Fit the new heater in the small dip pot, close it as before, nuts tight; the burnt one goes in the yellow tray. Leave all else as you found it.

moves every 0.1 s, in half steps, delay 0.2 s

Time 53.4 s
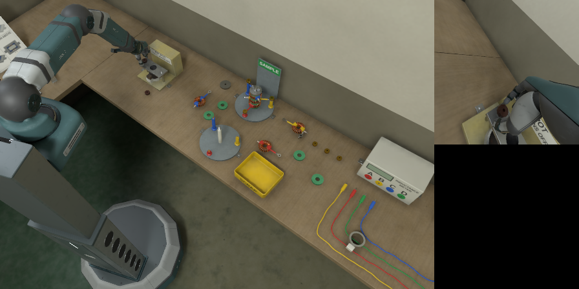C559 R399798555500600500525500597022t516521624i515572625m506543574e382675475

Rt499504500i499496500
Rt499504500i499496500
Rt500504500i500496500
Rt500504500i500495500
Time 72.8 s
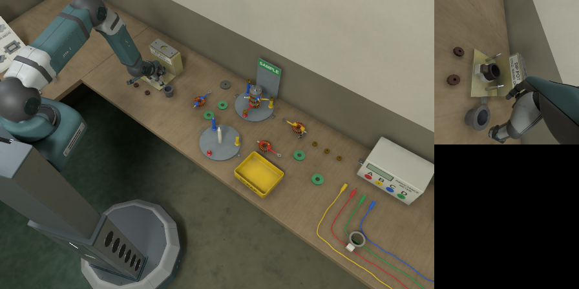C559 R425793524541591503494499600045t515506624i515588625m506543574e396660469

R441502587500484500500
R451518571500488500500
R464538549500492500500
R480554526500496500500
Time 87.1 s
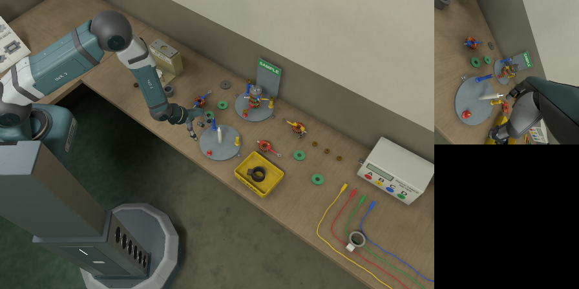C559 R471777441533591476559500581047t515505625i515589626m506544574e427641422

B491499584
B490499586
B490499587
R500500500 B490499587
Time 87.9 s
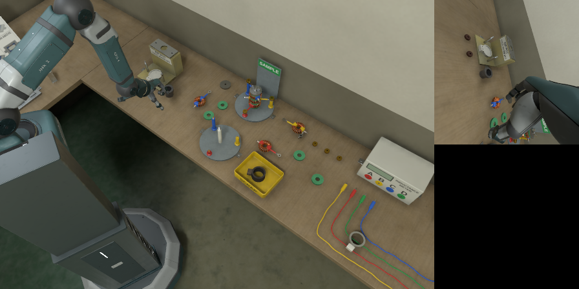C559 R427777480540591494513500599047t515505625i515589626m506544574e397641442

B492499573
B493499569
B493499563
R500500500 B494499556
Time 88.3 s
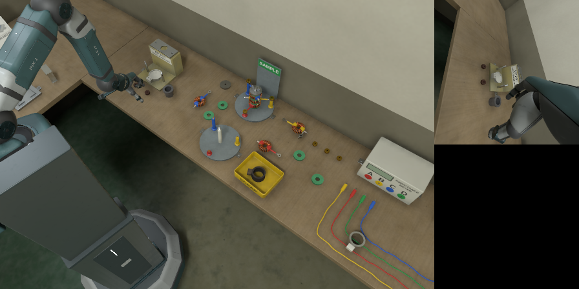C559 R400777490540591504489500599047t515505625i515589626m506544574e382641446

B494500549
B495500542
B496500535
R500500500500500500500 B498500527
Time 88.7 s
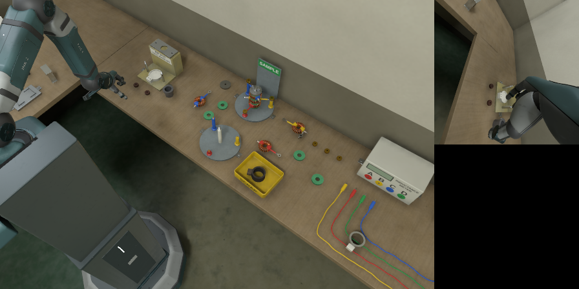C559 R385777492539591509477500597047t515505625i515589626m506544574e371641447

B498500519
B499500511
R503500501 B498500503
B496500499
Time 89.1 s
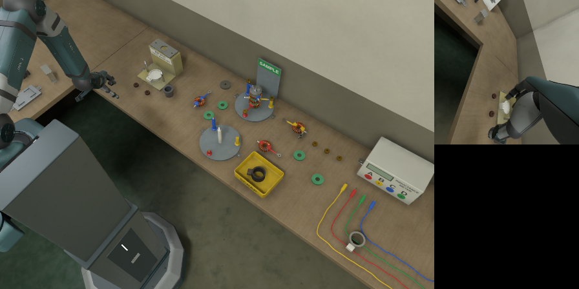C559 R378777493539591511471500596047t515505625i515589626m506544574e366641447

B491500498
B486500497
B480500496
B475500495
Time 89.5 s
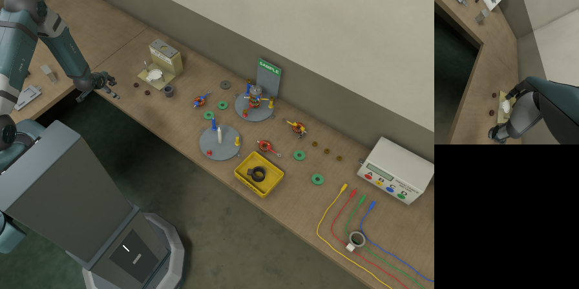C559 R382778490539591511472500596047t515505625i515589626m506544574e369641445

B470500495
B466500494
B461500493
B457500493
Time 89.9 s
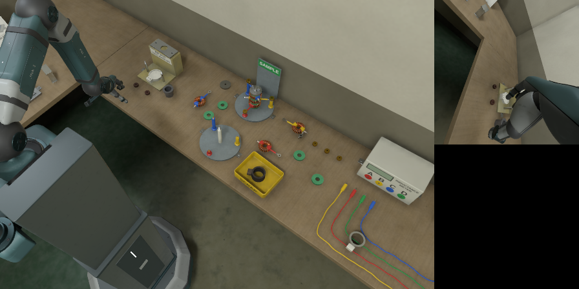C559 R394778483539591511473500596047t515505625i515589626m506544574e380641438

B453500492
B449500492
B445500491
B441500491
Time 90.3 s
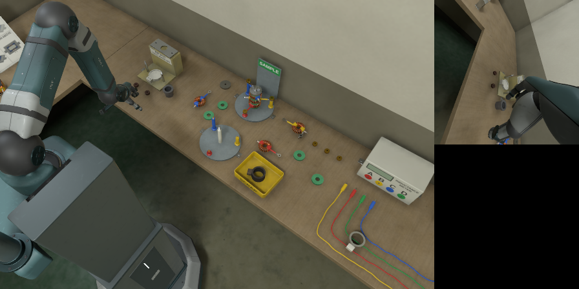C559 R411778472539591510475500597047t515505625i515589626m506544574e398641426

B438501490
B435501490
B432501491
B429500492
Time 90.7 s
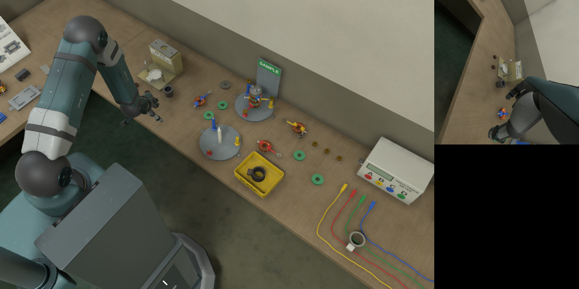C559 R438778454540591509478500597047t515505625i515589626m506544574e421641411

B427501490
B426501489
B425501489
B424501491
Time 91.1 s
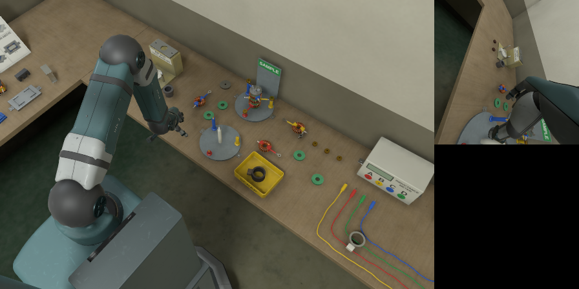C559 R463778436540591508480500598047t515505625i515589626m506544574e447641391

B422501489
B422501489
B422501489
B422501489
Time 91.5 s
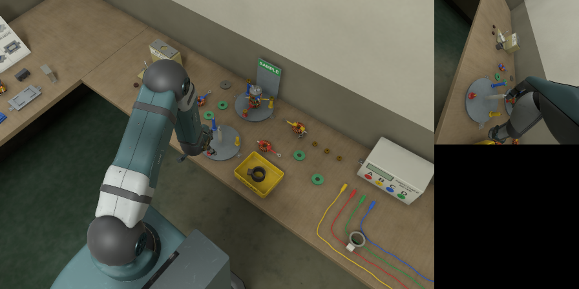C559 R491777415540591507483500599047t515505625i515589626m506544574e474641370

B422501490
B423501490
B425501490
B426501490
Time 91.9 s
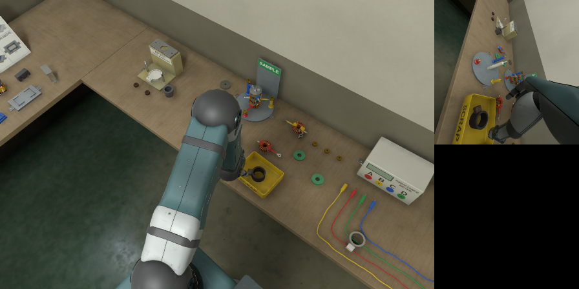C559 R519777391540591505487500599047t515505625i515589626m506544574e501641348

B428501490
B430501491
B433500491
B435500492
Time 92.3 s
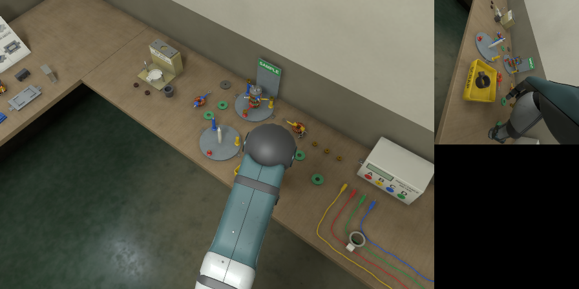C559 R545777369540591504490500599047t515505625i515589626m506544574e525641326

B438500491
B442501490
B446501491
B449500493
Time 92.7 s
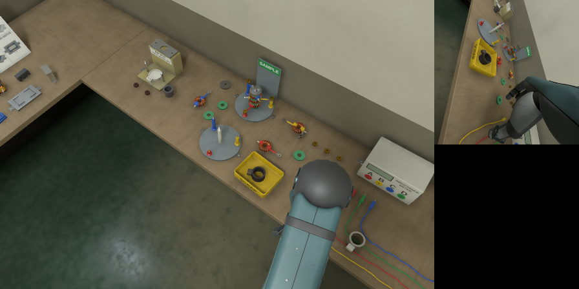C559 R569777347540591503493500600047t515505625i515589626m506544574e545641307

B453500495
B457500494
B462500494
B466500495
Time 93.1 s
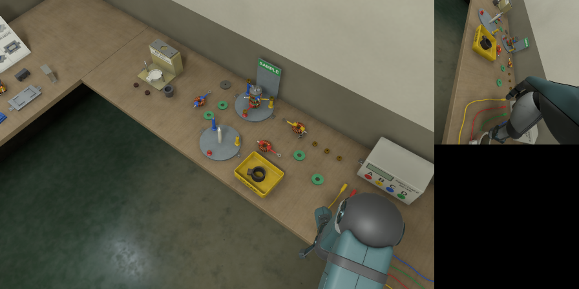C559 R582777334540591502494500600047t515505625i515589626m506544574e560641292

B471500495
B476500496
B481500497
B486500498
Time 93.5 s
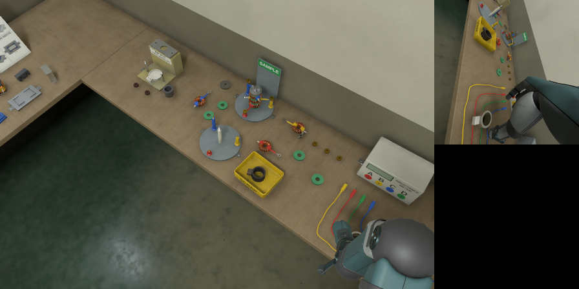C559 R592777324540591502495500600047t515505625i515589626m506544574e570641282

B491500499
hold
hold
hold
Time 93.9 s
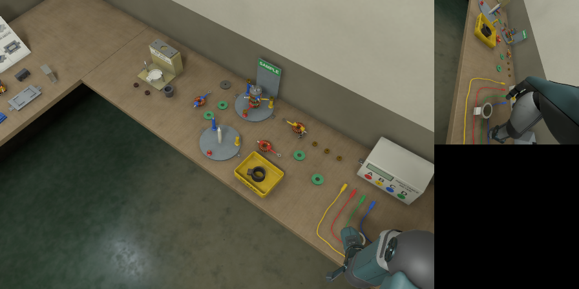C559 R596777320540591502496500600047t515505625i515589626m506544574e573641279

R512518511
R526536523502502499500
R538556534500502497500
R545566543
